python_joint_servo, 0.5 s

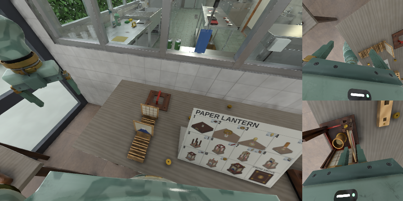R joints 72 107 -86 71 -104 89 -144, 199 -742 1010, 0 0 -100, 99 -17 0, 24. L joints 123 80 -103 124 -120 123 -143, 349 364 1137, 0 0 -100, 57 -82 0, 110. Torso joints 381. Base. Camera 128 6 1413, 64 5 -77, 8 -100 0
right.servo_j([1.251, 1.868, -1.504, 1.243, -1.811, 1.554, -2.511])
right.gripper.move(0.024)
left.servo_j([2.141, 1.396, -1.795, 2.170, -2.103, 2.148, -2.497])
left.gripper.move(0.110)
torso.move(0.381)
base.move(0.000, 0.000, 0.000)

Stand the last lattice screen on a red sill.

right.servo_j([1.199, 1.898, -1.368, 1.255, -1.870, 1.672, -2.556])
